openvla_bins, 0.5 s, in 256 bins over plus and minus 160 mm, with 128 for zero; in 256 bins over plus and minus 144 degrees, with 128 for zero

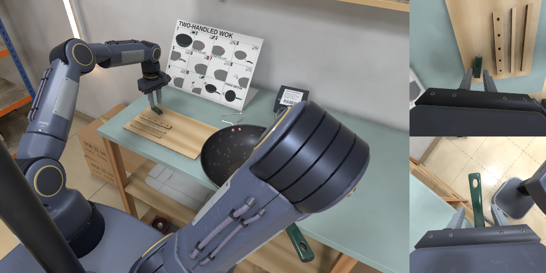R 204 182 676, 8 93 36, -98 14 -16, 61. L -202 -140 1183, 0 74 67, -72 46 -51, 25. Base. Camera 746, 0 -74 -67

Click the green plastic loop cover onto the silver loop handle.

127 151 146 128 128 128 141 128 142 140 128 128 128 58 128 128 128
